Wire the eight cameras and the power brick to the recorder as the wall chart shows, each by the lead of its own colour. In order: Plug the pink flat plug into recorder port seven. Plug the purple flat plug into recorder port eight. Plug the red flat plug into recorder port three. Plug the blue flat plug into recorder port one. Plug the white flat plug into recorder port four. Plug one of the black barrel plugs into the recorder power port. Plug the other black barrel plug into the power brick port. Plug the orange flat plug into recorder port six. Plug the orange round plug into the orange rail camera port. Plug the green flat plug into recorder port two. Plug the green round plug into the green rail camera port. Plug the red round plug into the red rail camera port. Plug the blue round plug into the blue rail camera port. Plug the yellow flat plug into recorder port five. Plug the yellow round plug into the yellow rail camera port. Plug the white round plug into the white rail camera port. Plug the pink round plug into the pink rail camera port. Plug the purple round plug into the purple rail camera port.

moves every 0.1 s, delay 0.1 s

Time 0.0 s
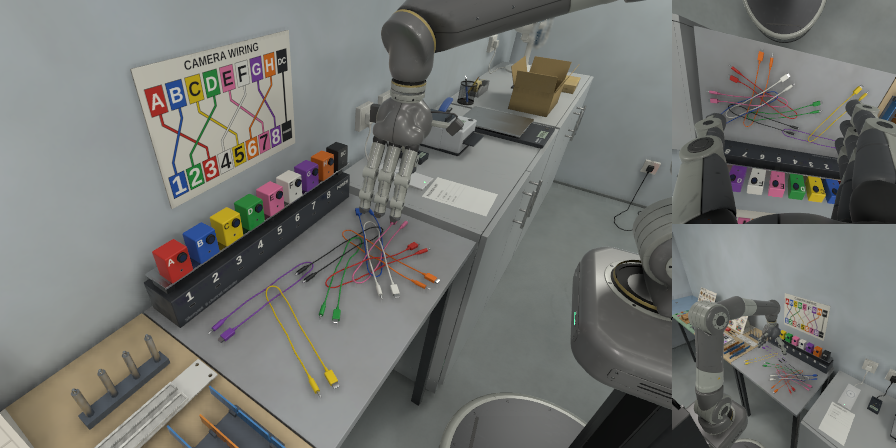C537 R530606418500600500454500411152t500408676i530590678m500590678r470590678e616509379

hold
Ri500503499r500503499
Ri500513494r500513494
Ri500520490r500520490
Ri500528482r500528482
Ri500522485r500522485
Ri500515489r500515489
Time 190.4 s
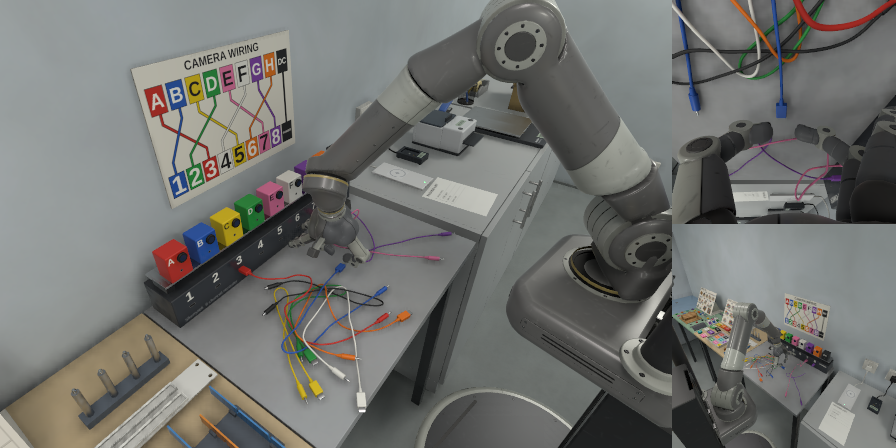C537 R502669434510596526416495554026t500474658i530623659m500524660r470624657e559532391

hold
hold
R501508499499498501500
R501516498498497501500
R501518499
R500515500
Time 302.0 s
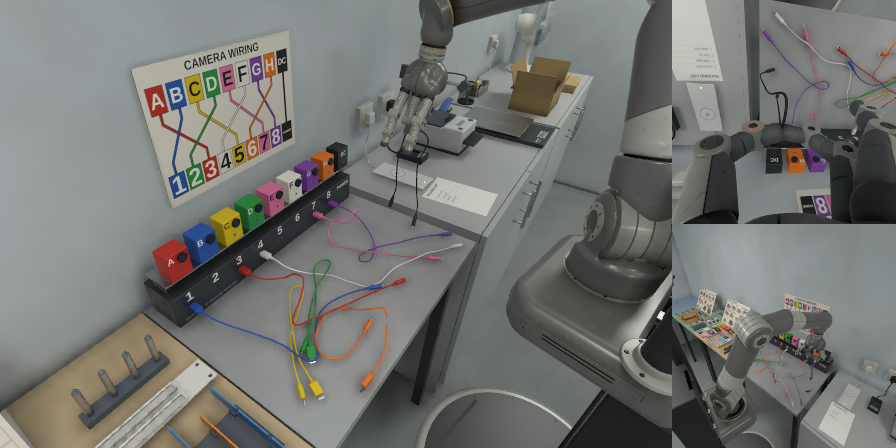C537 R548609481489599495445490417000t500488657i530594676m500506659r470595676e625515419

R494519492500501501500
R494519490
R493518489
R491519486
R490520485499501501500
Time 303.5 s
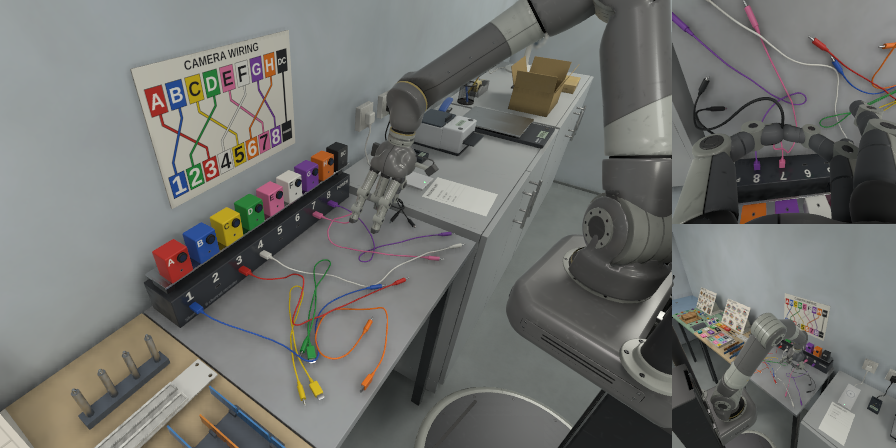C537 R529649453487599493442486420000t500488657i530594676m500506659r470595676e613521430

R486528477
R486526478
R486525480
R487524480
R487523481
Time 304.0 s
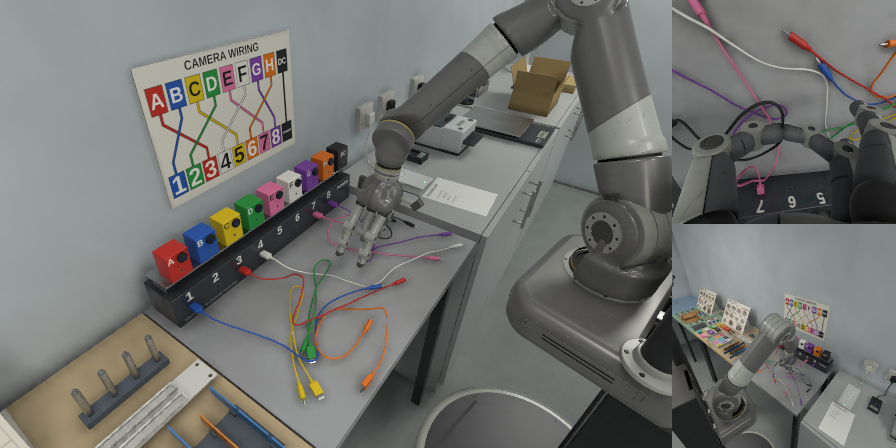C537 R521664441487599492442486420000t500488657i530594676m500506659r470595676e600527434

R488522481
R489520483
R490519484
R491515487
R493511490
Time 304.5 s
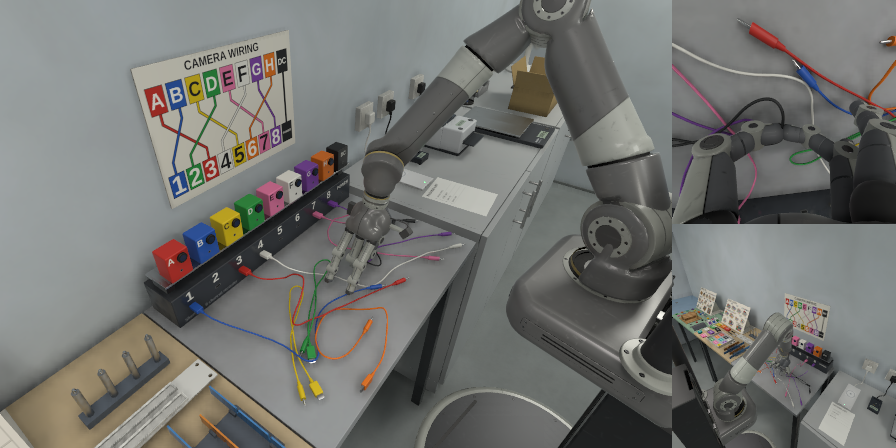C537 R515675432487599492442486420000t500488657i530594676m500506659r470595676e589532435

R497506496
Re500501502
hold
hold
hold
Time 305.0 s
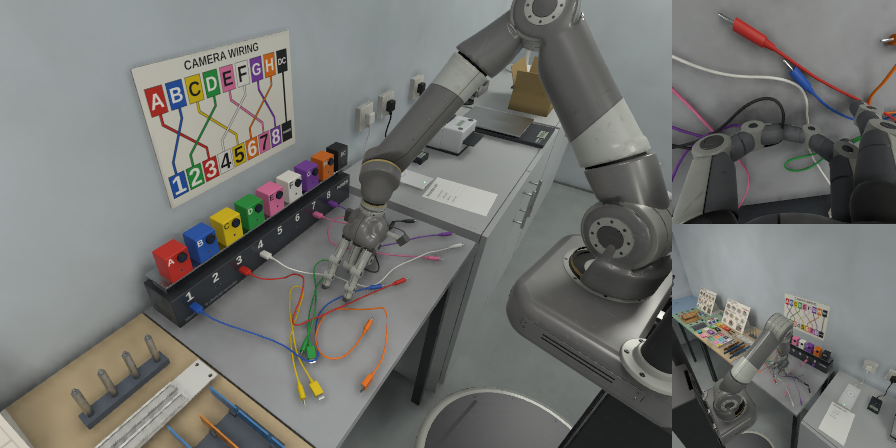C537 R514676431486599493442486420000t500488657i530594676m500506659r470595676e588532435

Rt500507496i500502499m500489493r500501499
Rt500498499i500512494m500500497r500511494
Rt500486501i500520488m500516500r500521487
Rt500479503i500525484m500524501r500522486
Rt500479501i500516489m500524500r500516489
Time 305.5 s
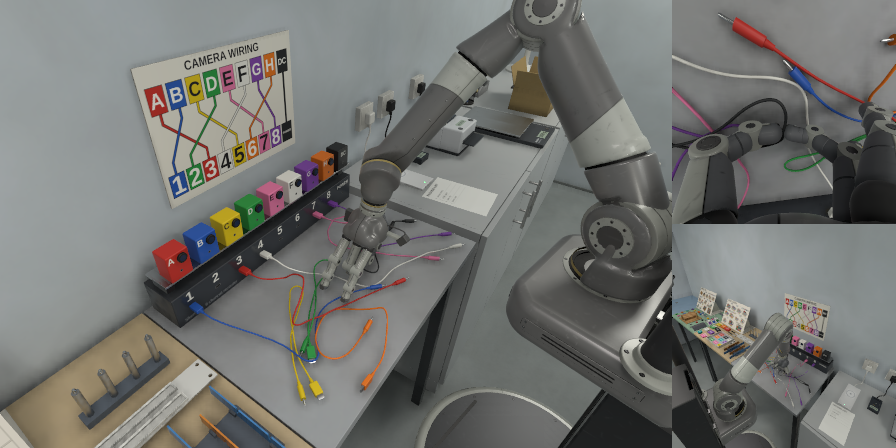C537 R514676431486599493442486420015t500479658i530612667m500518659r470612667e588532435

Rt500488500i500511492m500514501r500511492
Ri500507495m500505500r500507495
Rr500506496
Rm500499500
hold
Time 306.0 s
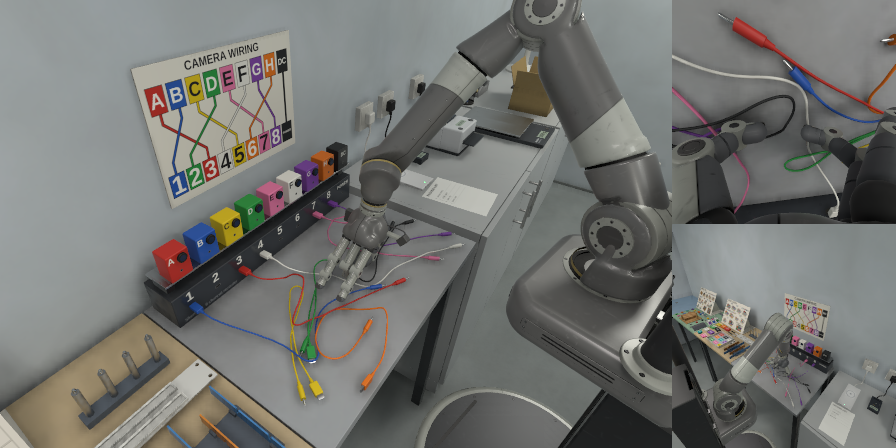C537 R514676431486599493442486420041t500467657i530624658m500531660r470625657e588532435

R500498500
R501495501t500501500i500502498
R502491502
R502488503r500502498
R501484503
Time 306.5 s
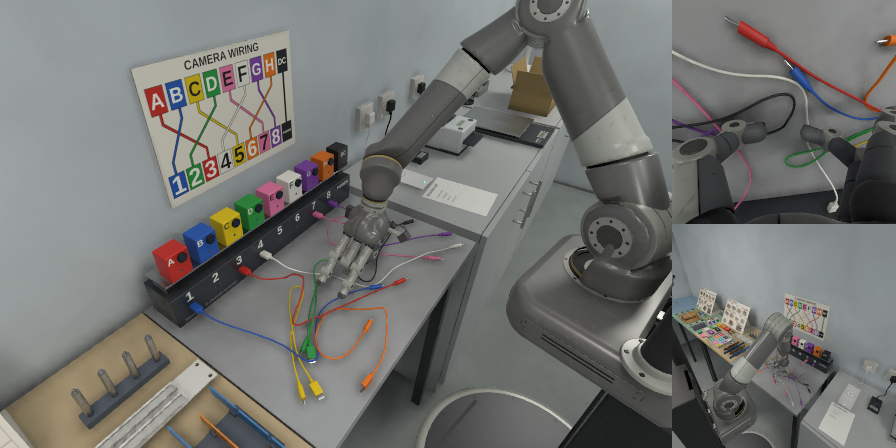C537 R515672432486599493442486419040t500467658i530623659m500531660r470623658e590531434

R501479501
R501475500
R500473500i500503497
R499477500
R500488500
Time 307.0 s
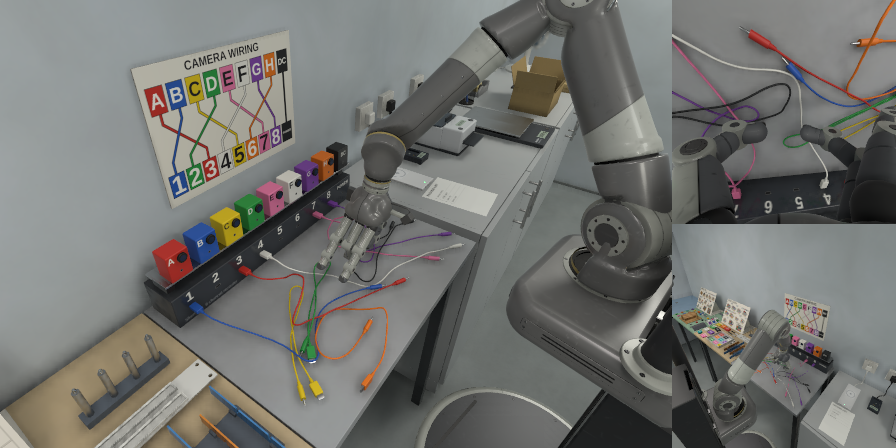C537 R515660432486599493442486419040t500467658i530623659m500530660r470623659e597525430

hold
hold
hold
hold
R502499503501502500500t500505500i500502498m500495500r500502498
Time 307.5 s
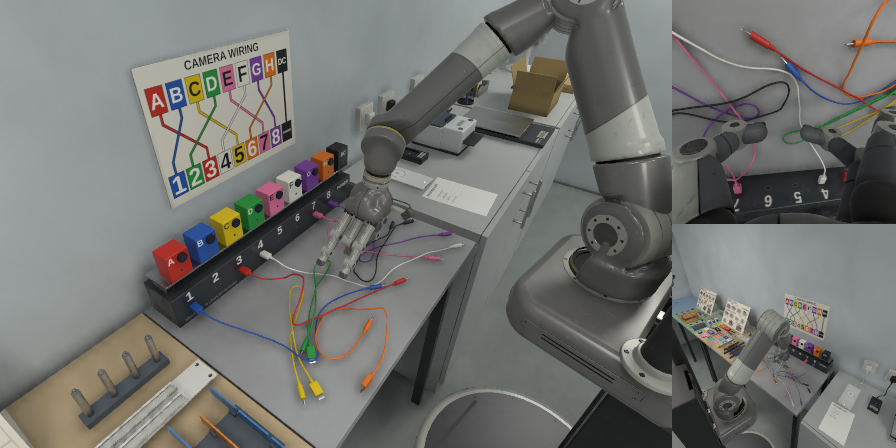C537 R515659432486599493442486420040t500467658i530622659m500530660r470623659e598524430

R505497507501505500500
R509494512501510501500t500505500m500495500
R514490518501516501500t500504500m500495500
R519487525502526500500m500495500
R523485531503534500500t500503500
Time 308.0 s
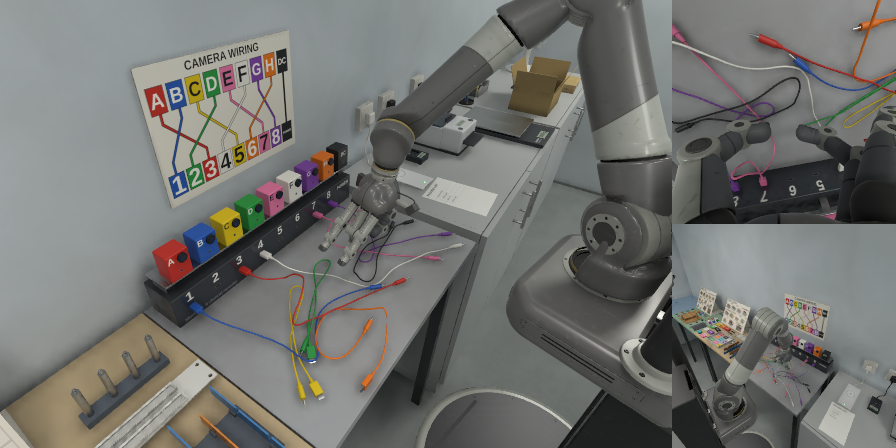C537 R521655440484599499422487438027t500473658i530621660m500523660r470622659e602519423

R523486531504539500500t500503500
R523488531505542500500t500499500
R521492531505542499500t500501499i500502498m500496499r500502498
R521498530504542498500t500502500i500503497m500499500r500503497
R521504530504543497500t500503499i500503497m500497499r500502498
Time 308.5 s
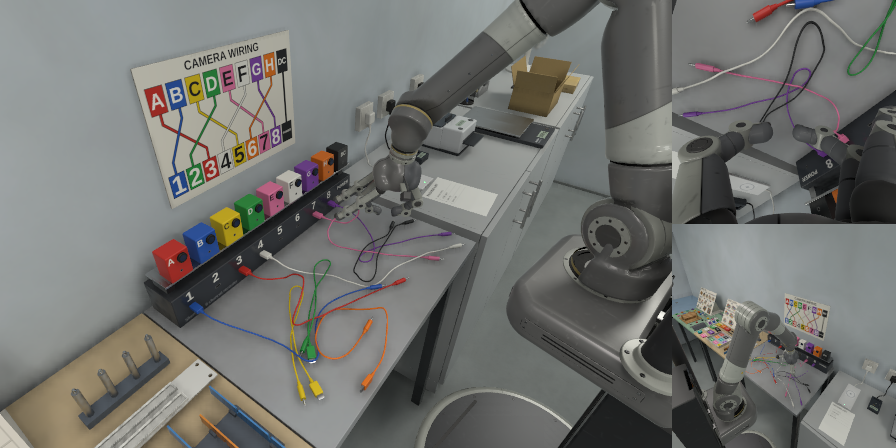C537 R534650458492598517401490512021t500475658i530621661m500519659r470621660e602514411

R520508531504543496500t500502500i500505496m500502500r500504496e484508509
R520513531503542495500m500502501
R521518533502542495500m500502501
R521522533502539496500r500503497
R521524532502534496500
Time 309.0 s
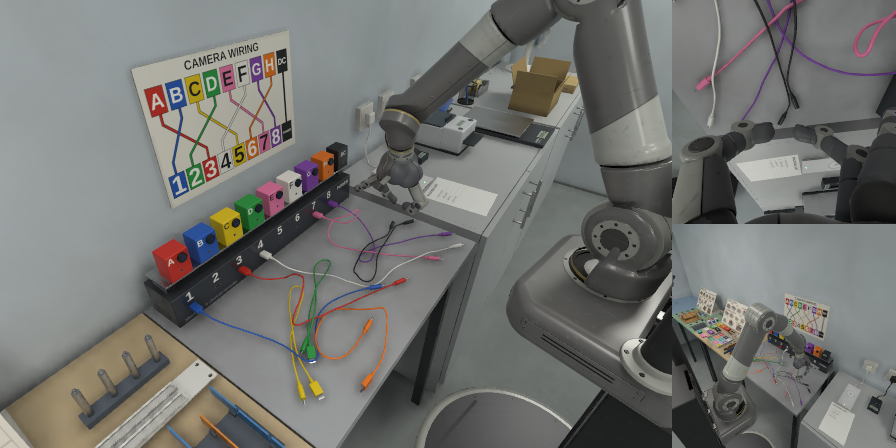C537 R546658476515597518440494580021t500476658i530625657m500521660r470621660e592521420

R517524525501524497500
R511522516500513498500r500503497
R505516507
R501511501501501500500
R500505500r500503497
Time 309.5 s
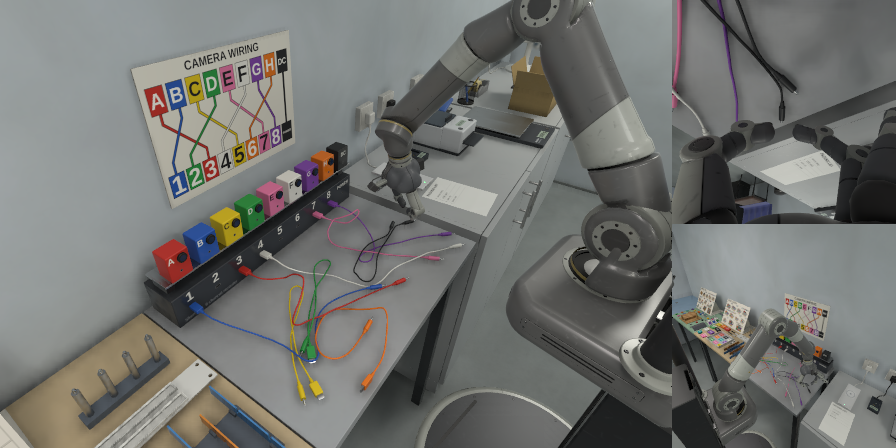C537 R552668484522597514462495593021t500476658i530625656m500521660r470619662e586529429

R500501500
Rr500503497
Rr500506494
hold
Rr500507494
R500501500
R501509500500499500500r500503497
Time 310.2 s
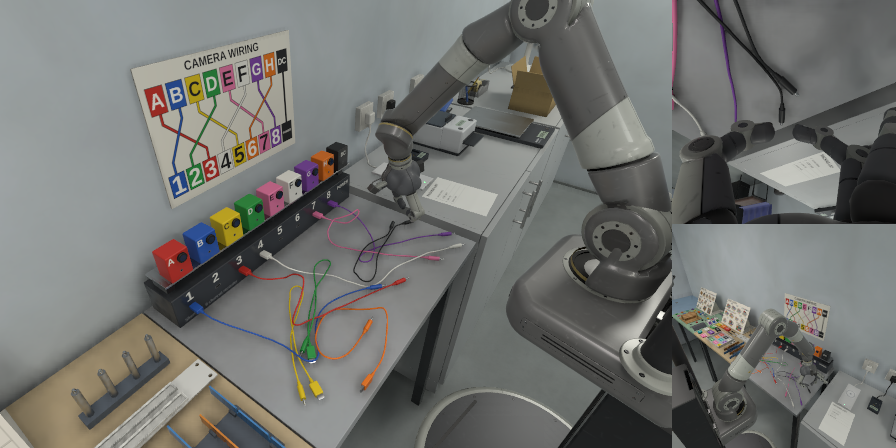C537 R552668484522596514462495592021t500476658i530625656m500521660r470620661e586529429

R501516500500498500500r500503497
R501518500
R501515500r500505496
R500512500
R500510500
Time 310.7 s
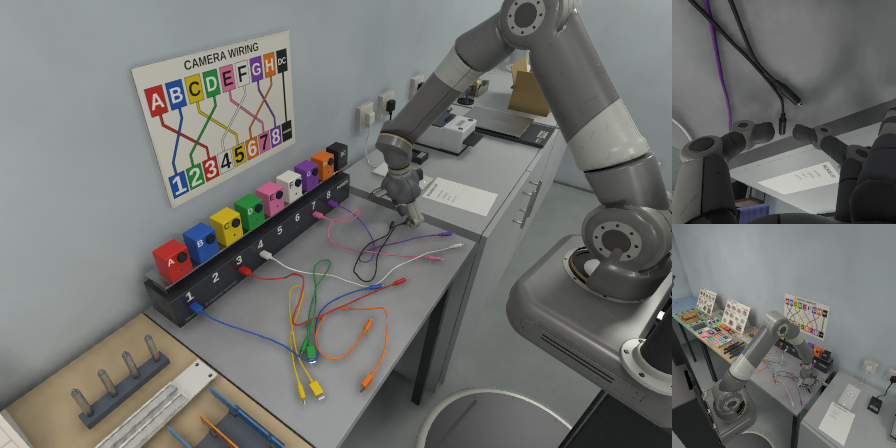C537 R552676484522596515460495592021t500476658i530625656m500521660r470623659e583533432

R500507500r500501499
R500505500
hold
R500501500
Rt500504500m500496500
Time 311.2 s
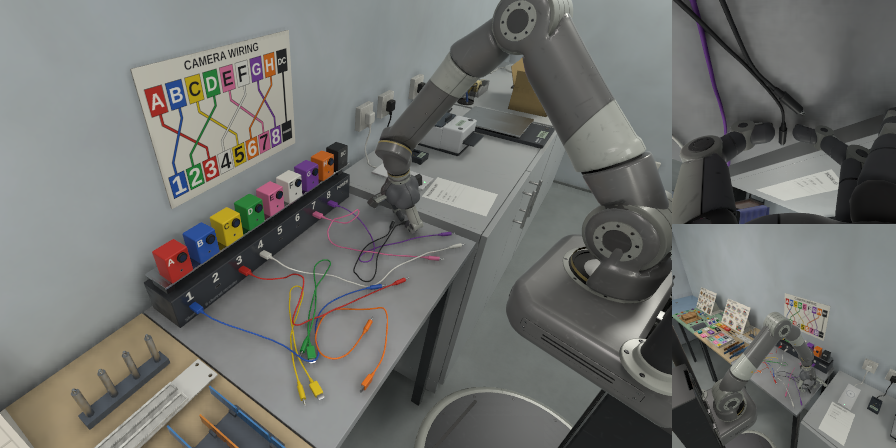C537 R552679484522596515460495592021t500477657i530625656m500521660r470625657e581534433

Rt500505500m500495500
Rm500495500
Rt500504500m500495500
Rm500495500
Rt500503501m500495500
Rt500503500m500495500
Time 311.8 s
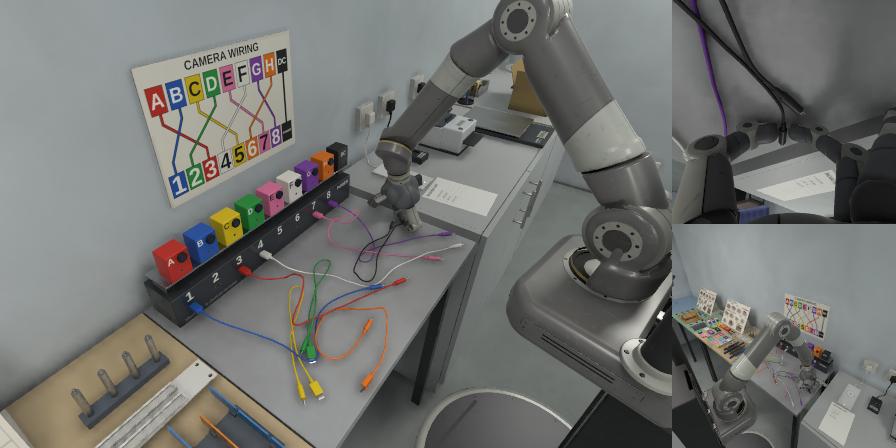C537 R552679484522596515460495592008t500482658i530625656m500514660r470625657e581534433

Rt500504500m500495500
Rt500500499i500499501m500498498
Rt500502499i500496503m500495497r500497503
Ri500495504r500495504
R500497500t500503499i500494505m500495498r500494505
